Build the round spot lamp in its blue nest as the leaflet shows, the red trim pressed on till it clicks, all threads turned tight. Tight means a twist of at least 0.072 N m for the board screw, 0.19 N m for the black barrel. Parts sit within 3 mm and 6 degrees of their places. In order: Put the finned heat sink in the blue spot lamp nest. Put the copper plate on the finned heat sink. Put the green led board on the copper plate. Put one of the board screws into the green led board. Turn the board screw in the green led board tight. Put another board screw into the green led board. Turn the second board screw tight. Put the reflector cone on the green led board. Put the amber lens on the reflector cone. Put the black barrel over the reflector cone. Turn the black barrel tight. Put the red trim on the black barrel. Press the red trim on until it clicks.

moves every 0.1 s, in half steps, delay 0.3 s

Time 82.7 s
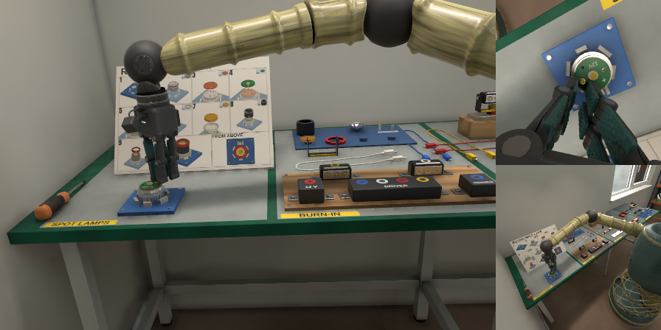C520 R449573446500600500427500568014e569502450

hold
hold
R503500499
hold
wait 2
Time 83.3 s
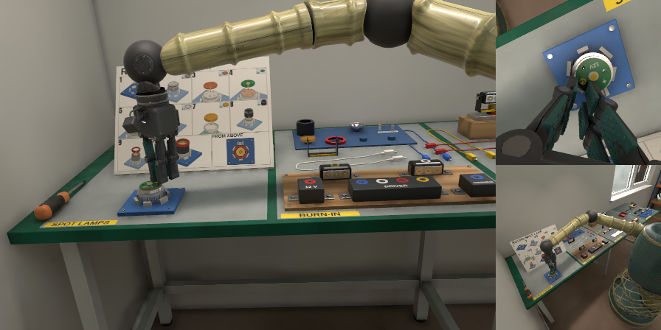C520 R449573446500600500427500568014e569502450

R505500493500542500494e502474490
R509500487500584500500e504458484
R509496482500598500500
R505496482500598500500
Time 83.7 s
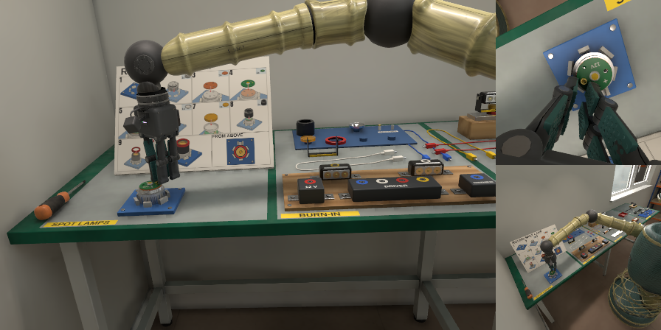C520 R450573446500600500430500571014e570500449

R501496481500600500500
R497496480500602500497
R495498481500604500500
R490498481500604500500
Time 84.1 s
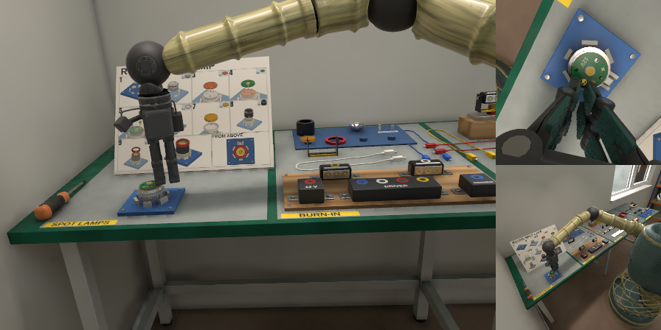C520 R451573442500600500506500600008e570492445

R491498486500588500506
R499496497500514500500
R507496509500438500500e512512518
R511502517499404502500e517524528
